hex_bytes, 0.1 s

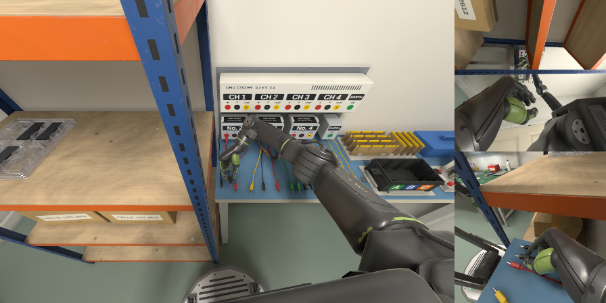R 12 579 375, 8 77 -64, -100 7 -4, 0, tips 15 37 124, 17 58 126, 7 44 64, -10 41 57, -21 41 52. L -216 561 -61, 75 -66 5, -7 -15 -99, 10, tips 15 -34 125, 21 -59 126, 4 -59 126, -13 -60 122, -28 -62 109. Base. Head -9 49. Camera 608, 0 75 66, 100 0 0

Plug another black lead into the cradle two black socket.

81B7E27C36F981791BFFF80080080080080080080180E7EF800800800800800800800800800800800800E5C800800800800800800800800800800800800800800800800800800800800
